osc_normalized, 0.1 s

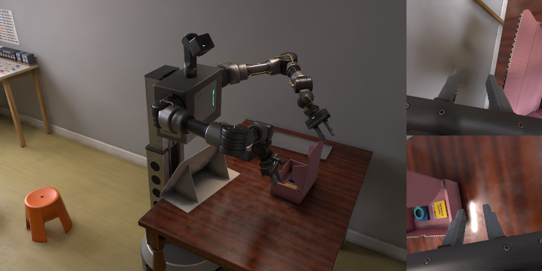R 548 -64 161, 38 18 -91, -3 -98 -21, 30. L 697 162 328, 71 -39 -58, -62 5 -79, 42. Base. Camera 921 -1431 1184, -42 76 -50, 87 49 1

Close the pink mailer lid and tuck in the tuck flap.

[0.000, 0.000, 0.000, 0.000, 0.000, 0.000, 0.45, 0.000, 0.000, 0.000, 0.000, 0.000, 0.000, 0.23, 0.000, 0.000, 0.000]
